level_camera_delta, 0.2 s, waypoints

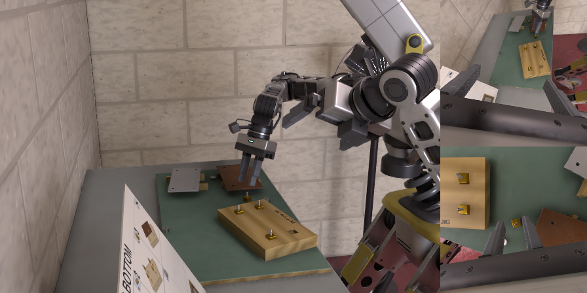R 67 507 1271, -26 94 -24, -66 0 75, 30. L 165 240 815, -43 56 71, 89 42 21, 110. Base. Camera 585, 0 31 95, 100 2 0

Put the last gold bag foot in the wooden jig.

R500510501500499500500 L500500500 B500500500
